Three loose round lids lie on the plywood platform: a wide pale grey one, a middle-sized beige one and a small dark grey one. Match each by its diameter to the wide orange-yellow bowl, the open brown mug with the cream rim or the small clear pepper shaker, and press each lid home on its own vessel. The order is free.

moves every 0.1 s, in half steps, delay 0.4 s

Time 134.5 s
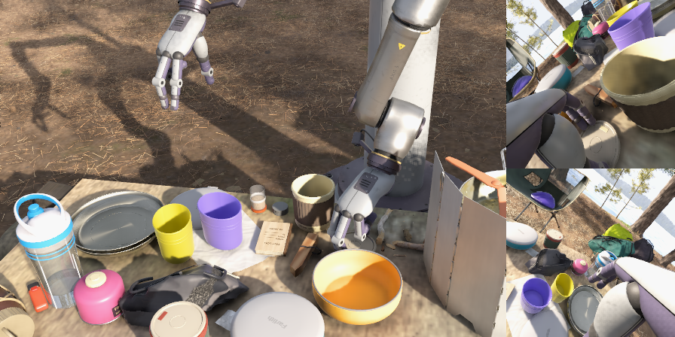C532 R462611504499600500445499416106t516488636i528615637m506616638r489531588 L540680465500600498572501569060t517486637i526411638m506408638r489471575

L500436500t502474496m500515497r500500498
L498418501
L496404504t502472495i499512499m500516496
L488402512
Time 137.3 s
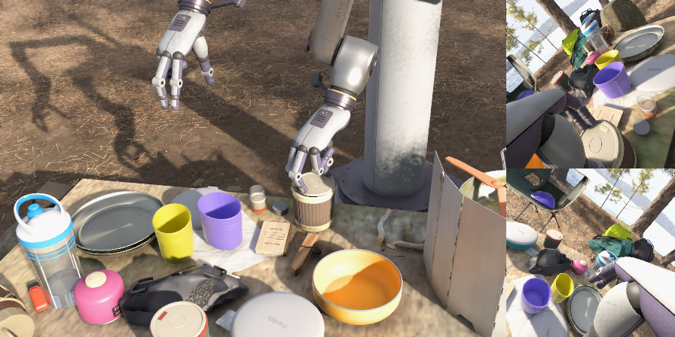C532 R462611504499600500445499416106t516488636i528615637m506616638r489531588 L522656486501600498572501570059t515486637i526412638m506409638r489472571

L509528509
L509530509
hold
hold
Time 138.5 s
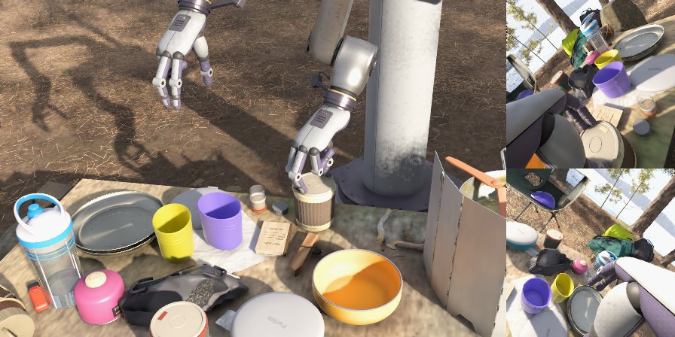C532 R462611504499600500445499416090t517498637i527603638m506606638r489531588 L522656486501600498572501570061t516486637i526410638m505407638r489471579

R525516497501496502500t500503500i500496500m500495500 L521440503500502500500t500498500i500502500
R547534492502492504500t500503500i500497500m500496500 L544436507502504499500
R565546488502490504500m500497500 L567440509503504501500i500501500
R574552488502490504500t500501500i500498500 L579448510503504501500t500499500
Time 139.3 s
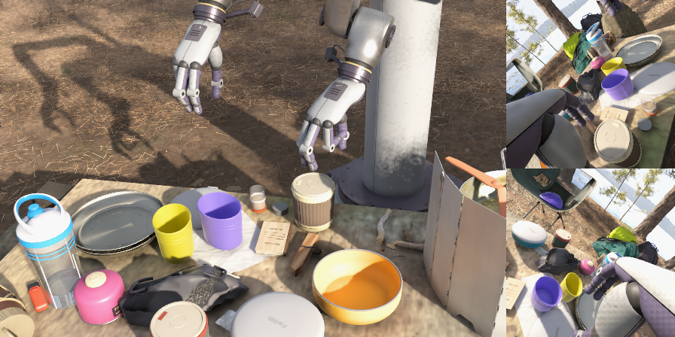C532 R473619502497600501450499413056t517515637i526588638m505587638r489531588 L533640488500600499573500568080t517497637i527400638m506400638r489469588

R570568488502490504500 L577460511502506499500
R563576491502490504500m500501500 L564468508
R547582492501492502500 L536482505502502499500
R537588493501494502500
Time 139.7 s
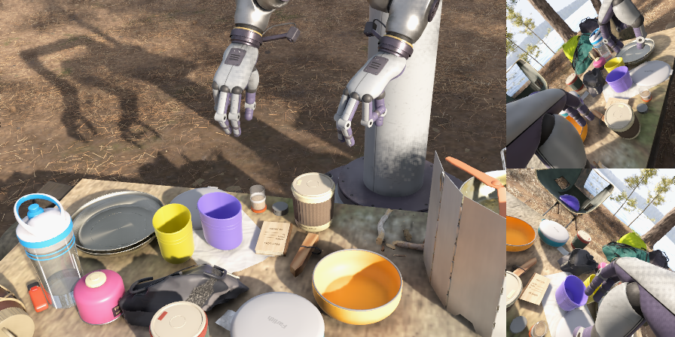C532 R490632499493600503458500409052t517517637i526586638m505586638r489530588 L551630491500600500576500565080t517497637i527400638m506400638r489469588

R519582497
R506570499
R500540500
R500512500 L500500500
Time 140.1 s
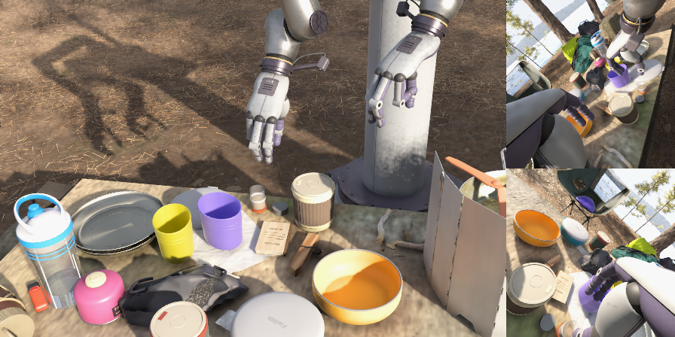C532 R502649497491599504464500407053t517516637i526586638m505587638r489530589 L562624493500600501578499563080t517497637i527400638m505400638r489469588

R500500500
hold
R500504500
R499524498
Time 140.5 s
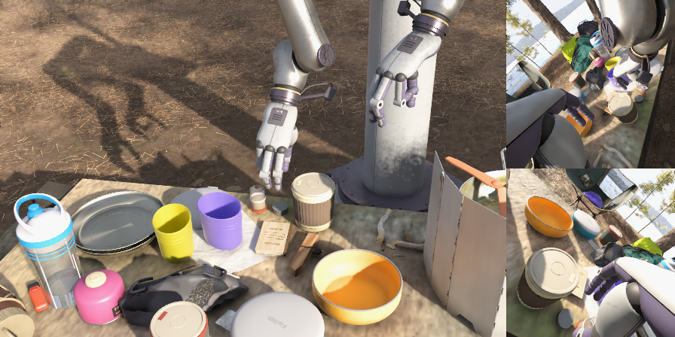C532 R504661497490599504464500407053t517516637i526586638m506587638r489531589 L562624493501600501578499563080t517497637i527400638m505400638r489469588

R498546496
R498560496
R498564496
R499558498
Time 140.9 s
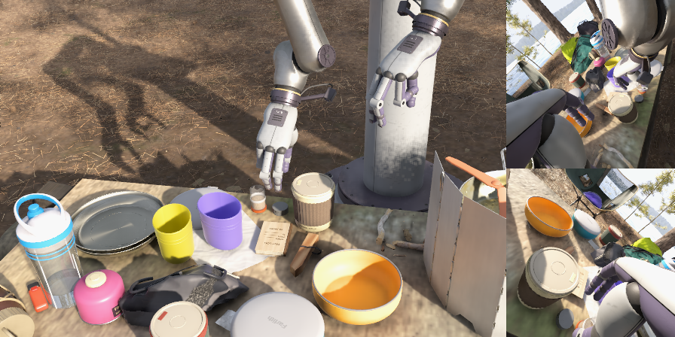C532 R504661497490599503464500407053t517516637i526586638m506587638r489531589 L562624493501600501578499563080t517497637i527400638m505400638r489469588

R499542498500500500500
R500524500
hold
R500500500
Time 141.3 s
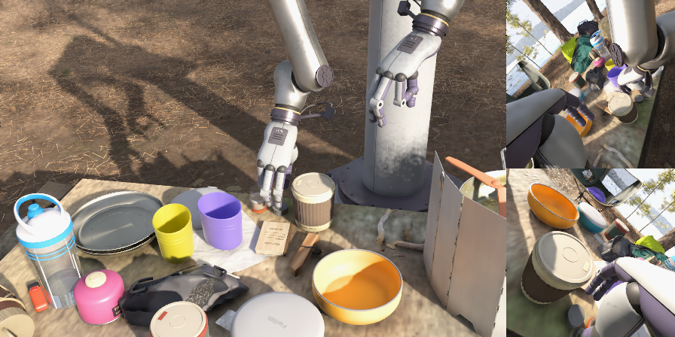C532 R503675496490599504464500407053t517516637i526586638m506587638r489531589 L562624493501600501578499563080t517497637i527400638m506400638r489469588

hold
hold
R500504500
R500508500
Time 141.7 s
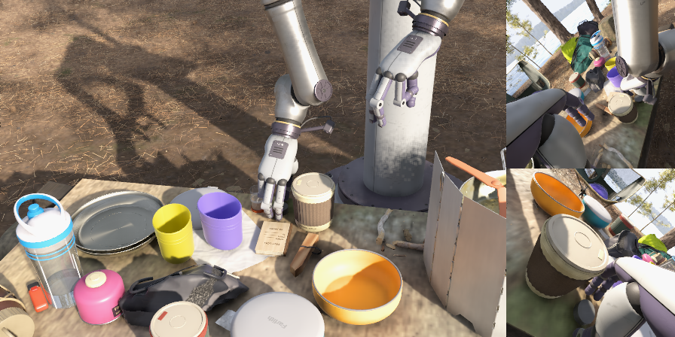C532 R503679496490599504464500407053t517516637i526586638m506587638r489531589 L562624493501600501578499563080t517497637i527400638m506400638r489469588

R500510500
R500500500
Ri500502500
hold
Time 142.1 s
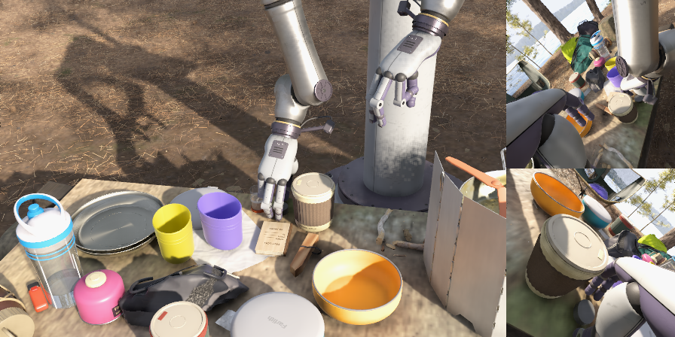C532 R503680496490599504464500407053t517516637i526586638m506587638r489531589 L562624493501600501578499563080t517497637i527400638m505400638r489469588

hold
hold
hold
Rt500501500i500499500m500499500
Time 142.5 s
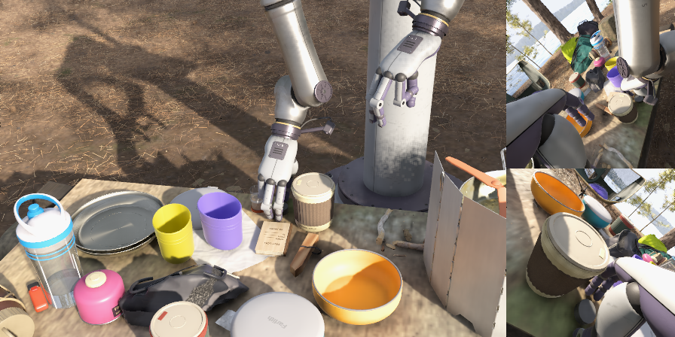C532 R503680496490599504464500407054t517516637i526586638m506587638r489531589 L562624493501600501578499563080t517497637i527400638m506400638r489469588

Rt500505500i500495500m500495500
R500498500
Rt500505500i499495500m500495500
Rt500504500i499494500m500495500
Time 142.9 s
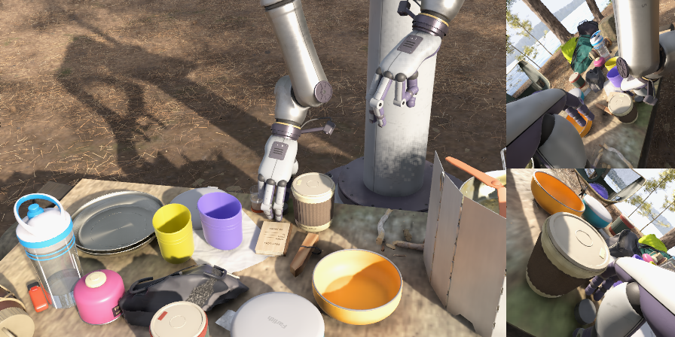C532 R503680496490599504464500407054t517516637i526586638m505587638r489531589 L562624493501600501578499563080t517497637i527400638m506400638r489469588

Rt500504500i499494500m500495500
Rt500504500i499494500m500495500
Rt500505500i499494500m500495500
Rt500505500i499494500m500495500
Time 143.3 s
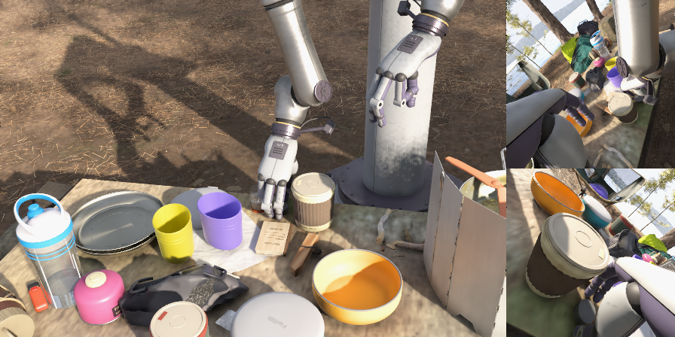C532 R503679496490599504464500407043t517521637i525581638m505581638r489531589 L562624493501600501578499563080t517497637i527400638m506400638r489469588

Rt500501500i500497500m500495500
Ri500500499m500495500
Rm500498500
Rt501513497i499492498m500496498r500500498
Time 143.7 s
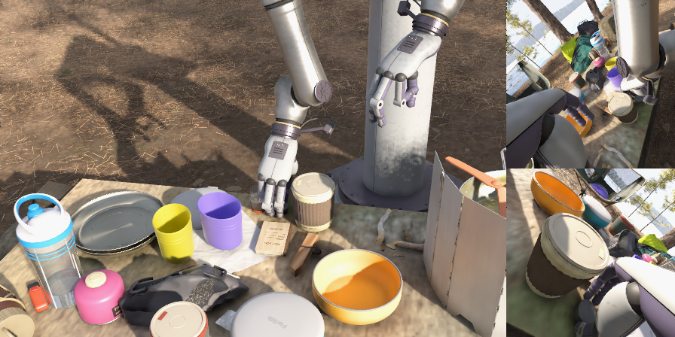C532 R503679496490599504464500407032t517526637i525574638m505575638r489531589 L562624493501600501578499563080t517497637i527400638m505400638r489469588

Rt502527492i499485496m500490495r500499495
Rt503538486i498480494m500484492
Rt504538486i498480493m500484492r500499495
Rr500499495
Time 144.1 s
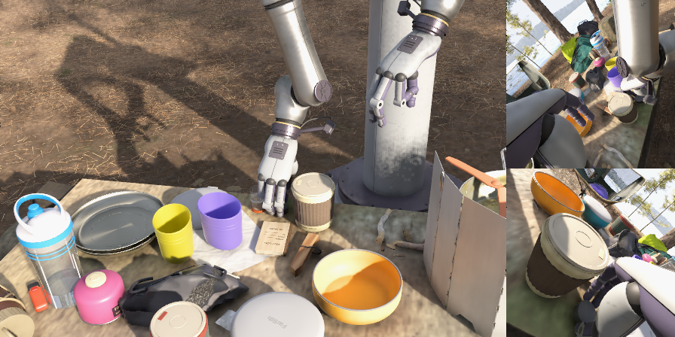C532 R503679496490599504464500407031t517525637i524574638m506572638r489531589 L562624493501600501578499563080t517497637i527400638m505400638r489469588

Rr500499495
Rt503536486r500499495
Rr500499495
R500484500r500499495
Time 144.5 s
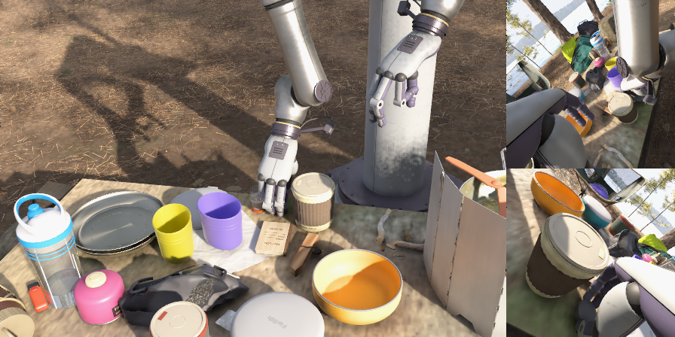C532 R503679496490599504464500407027t517528637i524572638m506571637r489529583 L562624493501600501578499563080t517497637i527400638m506400638r489469588

R500462500i498479493r500499495
R499442498r500500495
R498430501
R482436504
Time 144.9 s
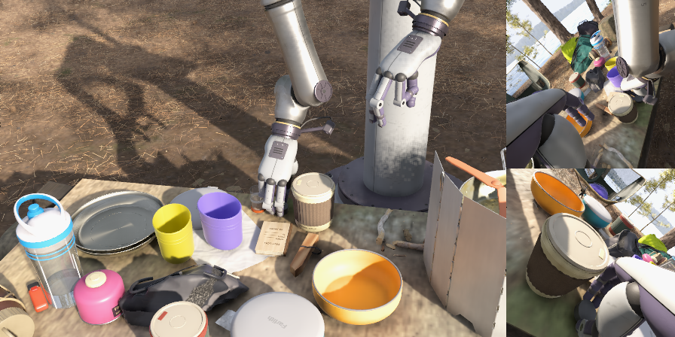C532 R503679496490599504464500407027t517528637i524572638m505571637r489528577 L562624493501600501578499563080t517497637i527400638m506400638r489469588

R458456510
R445478511
R450496511
R468504507
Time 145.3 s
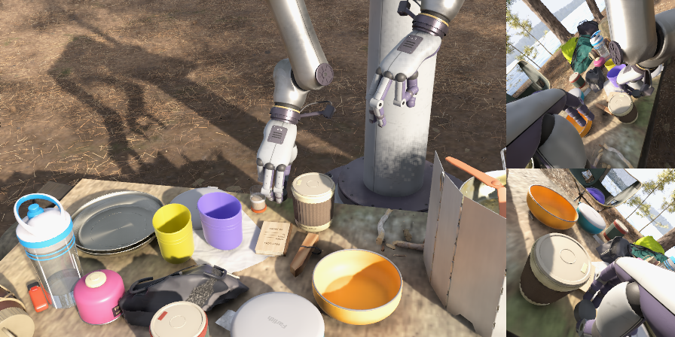C532 R503666496490599504464500407027t517528637i524572638m505571637r489528571 L562624493501600501578499563080t517497637i527400638m505400638r489469588

R484502504
hold
hold
hold
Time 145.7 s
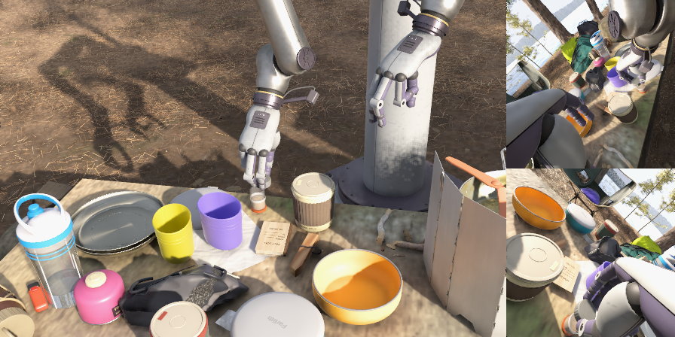C532 R492662499490599504464500407027t517528637i524572638m506571637r489528571 L562624493501600501578499563080t517497637i527400638m506400638r489469588

R501504502
R501508502
R501510502
R501510502
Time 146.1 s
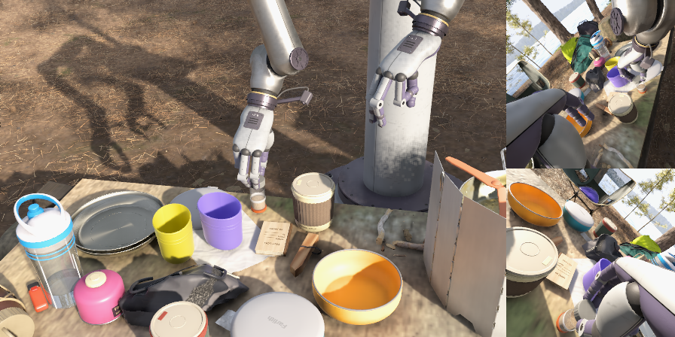C532 R491662499490599504464500407027t517528637i524572638m506571637r489528571 L562624493501600501578499563080t517497637i527400638m506400638r489469588

R499510503
R498510501
R501510502
R504512503
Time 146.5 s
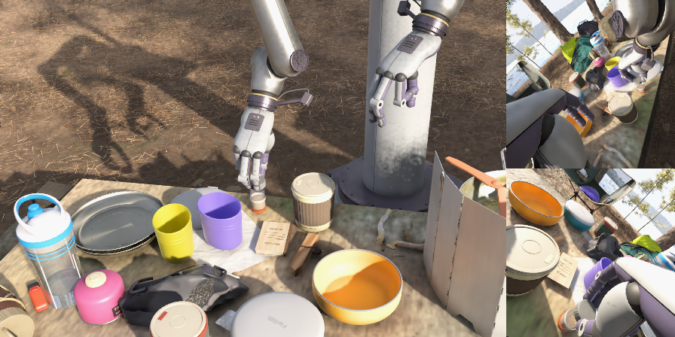C532 R492664499490599504464500407027t517528637i524572638m505571637r489528571 L562624493501600501578499563080t517497637i527400638m505400638r489469588

R503514505
R503516505
R504520507
R504524509
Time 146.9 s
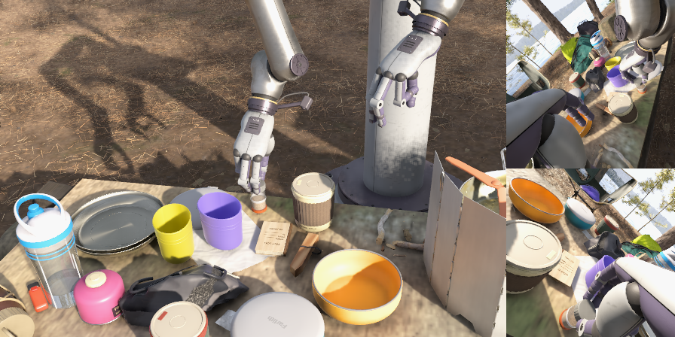C532 R491666499490599504464500407027t516528636i524572638m505571637r489528571 L562624493501600501578499563080t517497637i527400638m505400638r489469588

R504524509
hold
hold
R503510505t502524493i499487496m500489496
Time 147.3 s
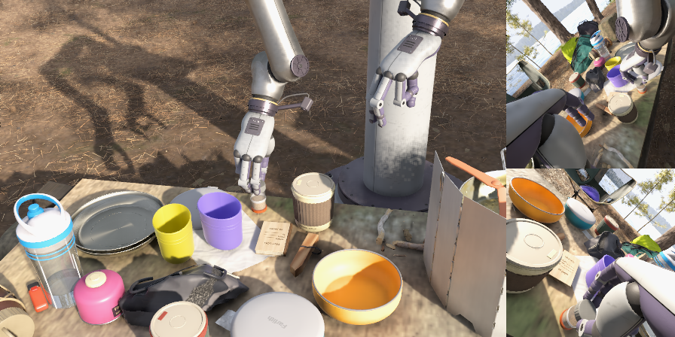C532 R491666499490599503464499407027t516528636i524572638m505571637r489528571 L562624493501600501578499563080t517497637i527400638m505400638r489469588

R503498501t500506499i500497499m500497499
R502498499t500499500i500501500m500501500
R500496500t500499500i500501500
R498478501t500499500i500502500m500502500
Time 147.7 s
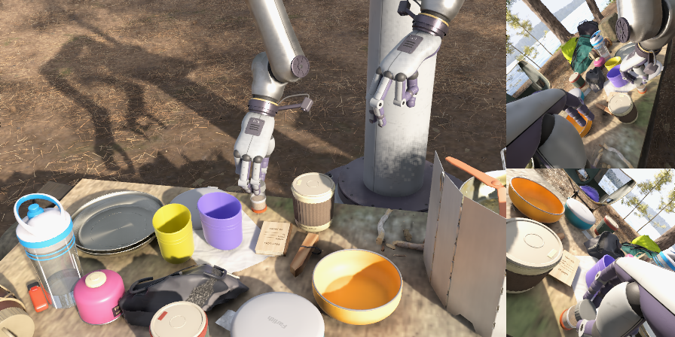C532 R491666499490599503464499407027t516528636i524572638m506571637r489528571 L562624493501600501578499563080t517497637i527400638m505400638r489469588

R493458499499502498500t500498500i500502500m500502500
R471452501500504496500t500494500i501507500m500507500r500500505
R448456503500506491500t500490500i501512500m500513500r500501510
R431474505499508489500t500486500i501516500m500517500r500501510
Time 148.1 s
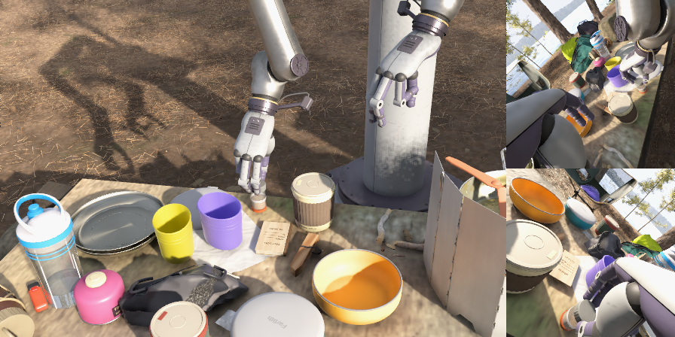C532 R492665500490599504464500407031t516525637i524574638m505573637r489528571 L562624493501600501578499563080t517497637i527400638m505400638r489469588

R419488504498508487500t501485500i502517500m500518500r500502510
R418496505499508485500t501483500i502517500m500518500r500502508
R419498507500508487500t500483500i502517500m500518500
R422508505498508487500t500484500i501514500m500518500
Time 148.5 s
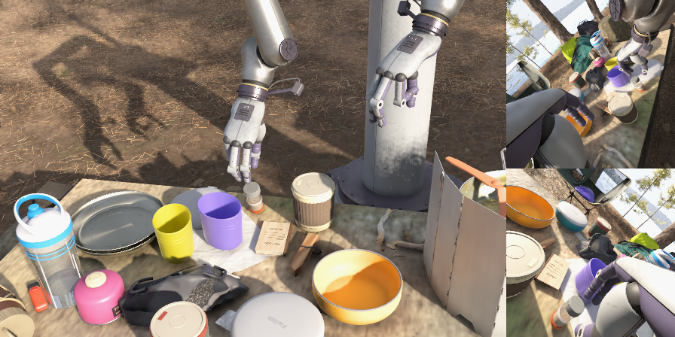C532 R484656500495600504461501408048t516519637i525583638m505582638r489528578 L562624493501600501578499563080t517497637i527400638m506400638r489469588

R429522501499508489500t500487499i501510500m500514500r500500502
R452540497501506493500m500508500r500500501
R479548493i501505499
R494534496
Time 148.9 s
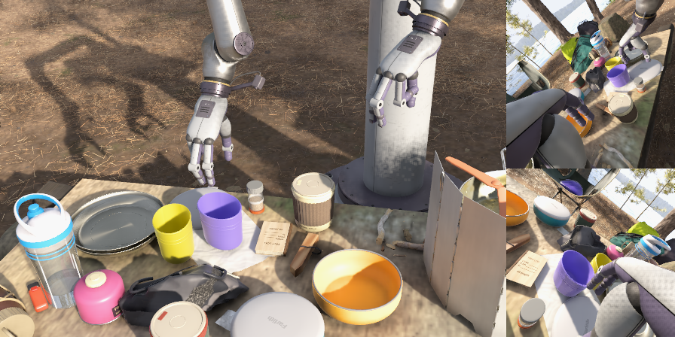C532 R467655501505600503456505410090t516498637i527604638m506605638r489530587 L562624493501600501578499563080t517497637i527400638m505400638r489469588

R499512498498500501500t500499500
hold
hold
R498522501
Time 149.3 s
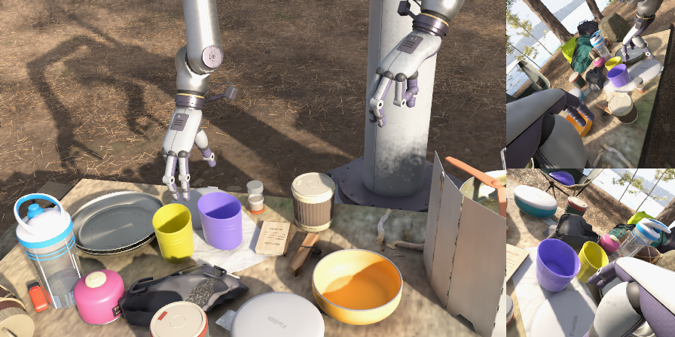C532 R458664501510599504454508412106t516489636i528613638m506616638r489530588 L562624493501600501578499563080t517497637i527400638m505400638r489469588

R494542501498502501500
R491550495
R488546488
R492544488
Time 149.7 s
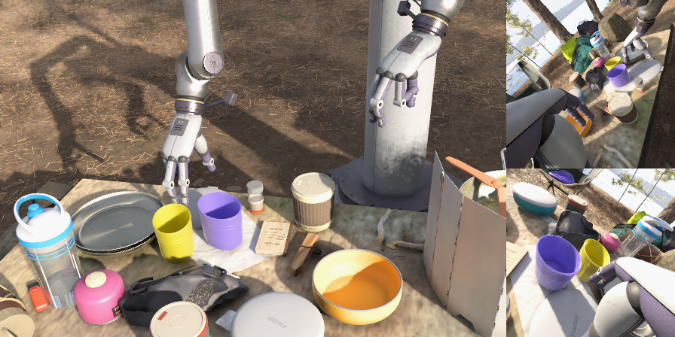C532 R458664500510600503454507412106t516488636i528615637m505616638r489530588 L562624493501600501578499563080t517497637i527400638m506400638r489469588

R496534493
R502520504
R506506513
R510500520
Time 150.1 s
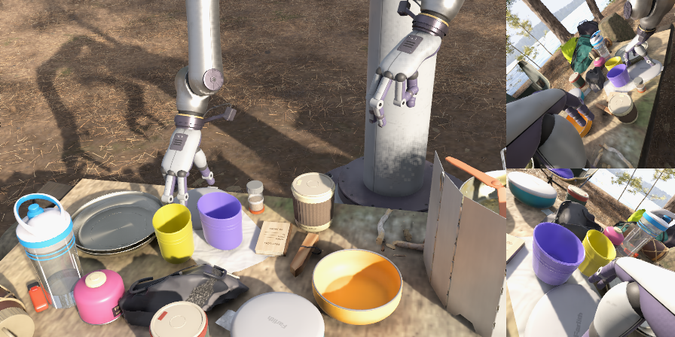C532 R456675499510600502453507412106t516488636i528615637m505616638r489530588 L562624493501600501578499563080t517497637i527400638m505400638r489469588

R512500523
R514502524
R514500524
R512500523
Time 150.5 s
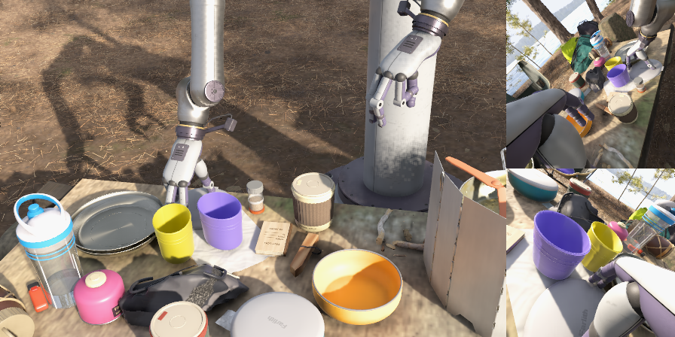C532 R456678500509600502453506412106t516488636i528615637m505616638r489530588 L562624493501600501578499563080t517497637i527400638m506400638r489469588

R510500520
hold
R502500504
hold
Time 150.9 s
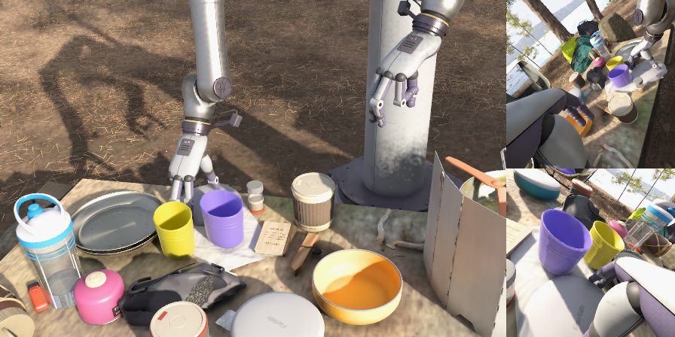C532 R459678506509600502453506412106t516488636i528616637m506616638r489530588 L562624493501600501578499563080t517497637i527400638m506400638r489469588

R500500500
hold
R500496500t500505501i500497501m500496500 L498502501t500495500i500504500m500503500
R500484500t500510501m500491500 L493504504501500502500t500490500i499509500m500509500
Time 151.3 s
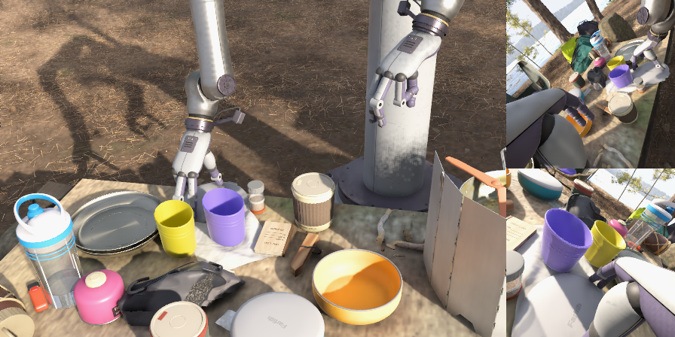C532 R460679508509600502453506412106t516488636i529616637m506616638r489530588 L562624493501600501578499563080t517497637i527400638m506400638r489469588

R500472500500498500500t500513501m500488500 L489508505502498504500t500487500i499512500m500512500
R500466500m500488500 L487510506504492504500t500488500i499512500m500512500
R501466502500498500500m500488500 L488510508508486507500t500499500i500501500m500501500
R501466506m500488500 L487510506509482509500t500491499i500504499m500504499r500501498
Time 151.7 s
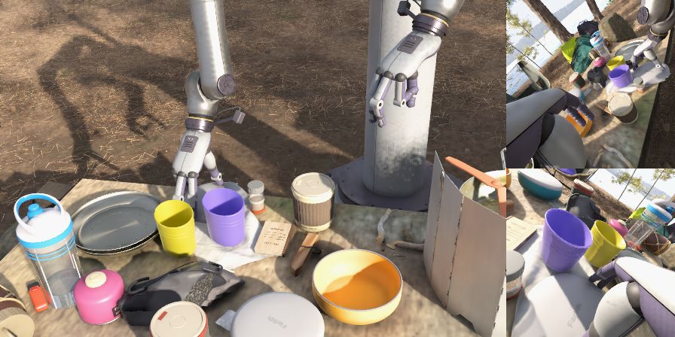C532 R460678508509600502453506412106t516490636i528615637m506614638r489530588 L562624493501600501578499563077t517495637i527402638m506401638r489469588

R504468512499500498500m500488500 L489510505511478513500t500500501i500503500m500503500r500500501
R504470518498504496500t500502498m500488500 L489510505514472515500t500497500m500505500r500500501
R505476524499510494500t500508499m500488500 L491510504520466517500t500499500i500501500m500501500r500500501
R504484527497518490500t500511500m500494500 L491510504522462518500t501485498i500506500m500506499r500501496
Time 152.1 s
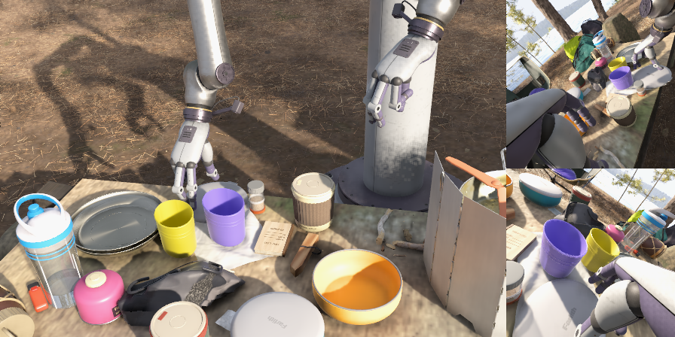C532 R460671508509600502454506411087t517502639i528613638m506599638r489530588 L559626494496600505573499568056t517485637i526412638m506412638r489469588

R506490530497526486500t500511500m500495500 L493510504523460520500t500498500i500501500m500501500r500500499
R505494533496532482500t500511500m500497500 L493510504523460520500t500495500i500504500m500504500r500500499
R503498534494536479500t500510500m500497500 L494512505526458521500t499506501i500498500m500499501r500499502
R503502534492540475500t500498500i500499500m500499500 L494510505526458521500
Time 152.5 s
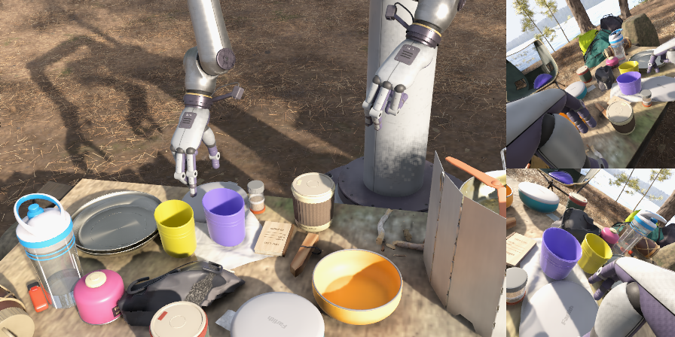C532 R461665512512599500449506414075t517507637i528613638m506584638r489530588 L556628496482597515556498583048t517481637i525416638m506416638r489470589

R503502534489546474500t500506499i499492501m500494498r500500498 L494510505526460521500m500498500
R505502533488546472500t500499500i500497500m500499500r500501500 L492512506524460522500t500502500m500499500
R505502533488546470500t500502500i499494500r500500501 L492512506526460521500
R503502534488546470500t500502500i499492499r500500501 L495512507526462521500
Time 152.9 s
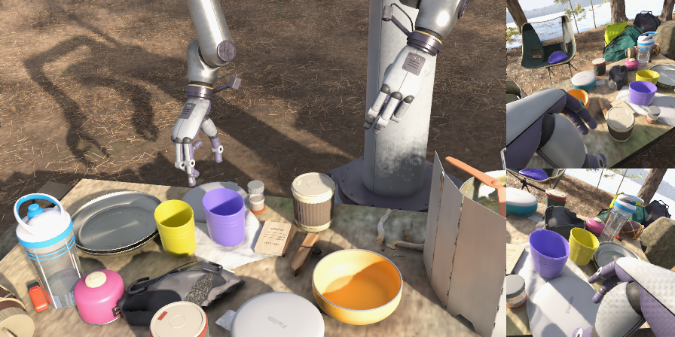C532 R463664519526596491431512429061t517519637i528613638m505580638r489530588 L554630497462589524529487595041t517477637i525419638m506419638r489469587

R506504535488546470500i499489500 L495512507526462521500
R505504533488546470500i499489500m500501500 L493512508526460521500
R507504532487544469500t500502500i499488500 L493510508528462520500
R506504530487544469500i499489500 L493510508528462520500
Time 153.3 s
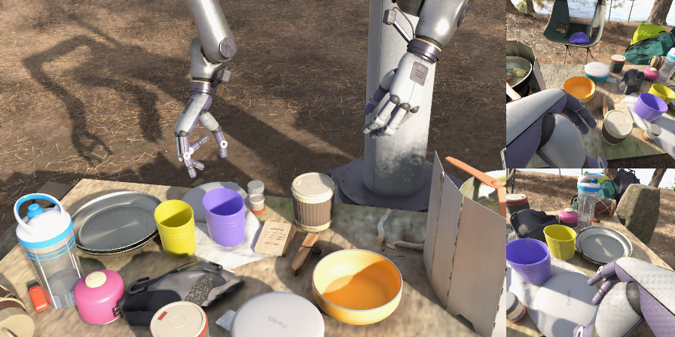C532 R465664525539588471414523454057t517519637i528607638m505579638r489531588 L551632498441577525504472596045t516479637i525417638m506417638r489469588

R506506530489544468500i499489500 L493512508528464520500
R507510528488544466500i500496500m500499500 L493512508528464520500
R507512528489544465500t501514497i500495499m500492498r500499497 L493510508529464519500
R507516523489542465500t500501500i500497500m500500501r500500501 L493510508529466519500
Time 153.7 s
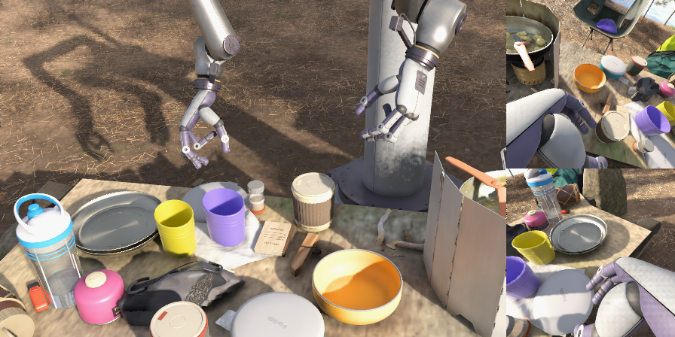C532 R466664532544574449411541481047t517522637i526592638m505580638r489531588 L549634500424561519483452586046t516479637i525417638m506417638r489469588

R506520521489542465500t500502500i500496500m500499500r500500501 L493510508529466517500
R506522517490542467500t499493501i500497500m500504501 L493510508529466517500
R506522513490540467500 L491508509529466517500
R504524509490540467500m500502500 L491510509530466516500
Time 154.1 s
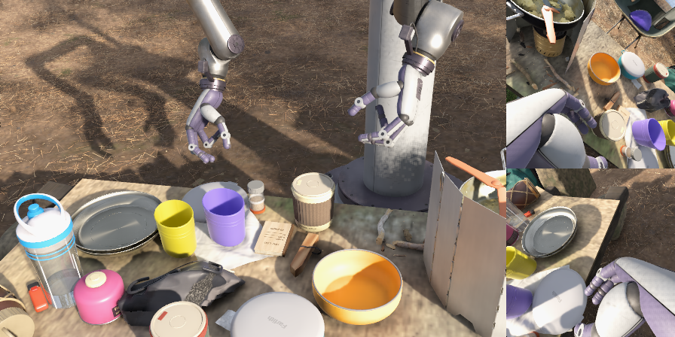C532 R467665537541558429422562505035t517529636i525584638m505576637r489530587 L547636501412546508470432567046t516479637i525417638m505417638r489469588

R503524505490540467500i500499500 L491508509530468516500
R504524503491538469500 L493508508529468517500
R503524501491536469500 L491508509529468517500
R504522500491536469500 L491508509528472515500
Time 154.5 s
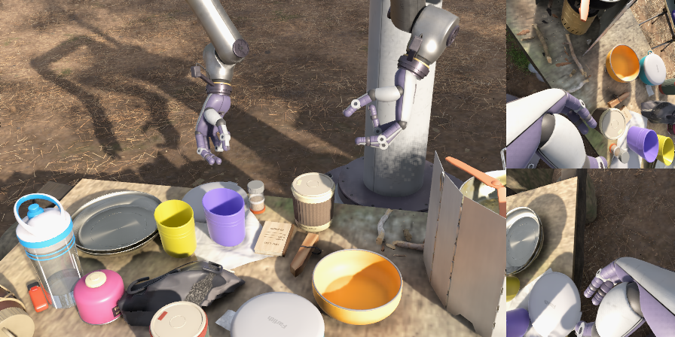C532 R468669539530542414444581520039t516524636i525581638m505579638r489530588 L545637503406534493467416542046t516480637i525417638m505417638r489469588

R504520498492534470500 L490506507524476513500
R502520499494528474500 L492506506521480510500
R502520499496524478500 L493506508518482509500
R502518499498520483500 L492506506512486507500
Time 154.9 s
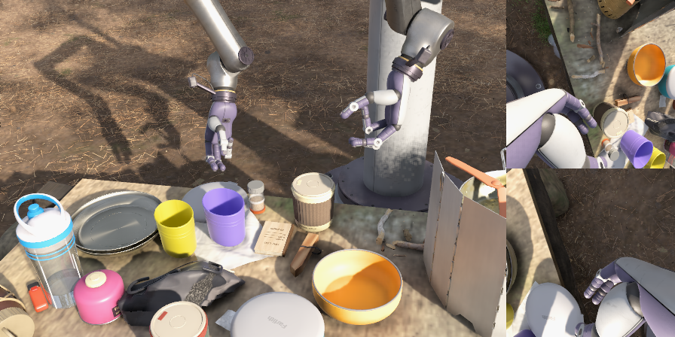C532 R468674540513530406472593526040t516524636i525580638m506580638r489530588 L543639504406525477471405514046t516480637i525417638m506417638r489469588

R501516497498516487500 L491506504509490505500
R501516497498512492500 L493506504506494504500
R502514499 L494506505
R499508498500504500500 L497504504501500502500
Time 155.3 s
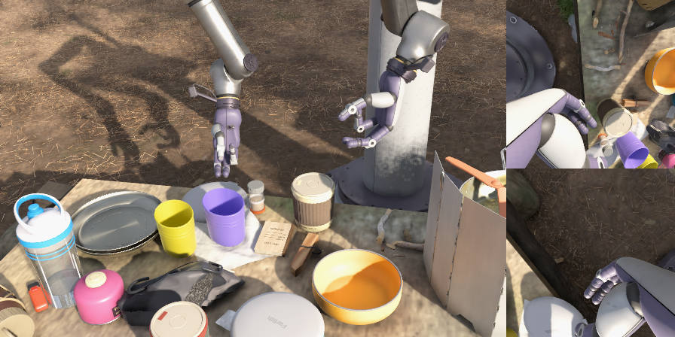C532 R468678539498525403495597525040t516524636i525580638m505580638r489530588 L542640505409522466478403496046t516480637i525417638m505417638r489469588

hold
hold
R499500498
R498500483
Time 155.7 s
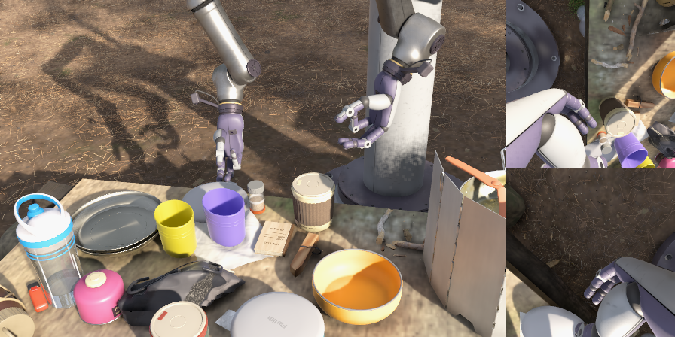C532 R468681539492524403502597524040t516524636i525580638m506580638r489530588 L540641506409521463481402492046t516480637i525417638m506417638r489469588

R497502468
R497502457
R495502453
R496502460
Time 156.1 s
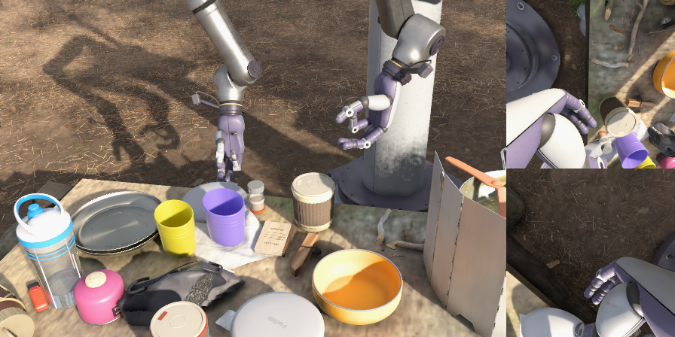C532 R468681538491524403502597524040t516524636i525580638m505580638r489530588 L540641506409521463481402492046t516480637i525417638m506417638r489469588

R499502471
R499500485
R499500494500498500500
hold
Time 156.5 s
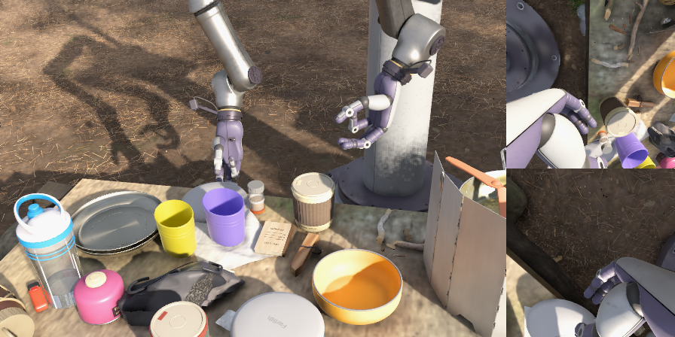C532 R467682529491524403502597524040t516524636i525580638m506580638r489530588 L540641506409521463481402492046t516480637i525417638m506417638r489469588

hold
Rt500502500i500498500m500497500
Rt500504500i500495500m500495500
hold
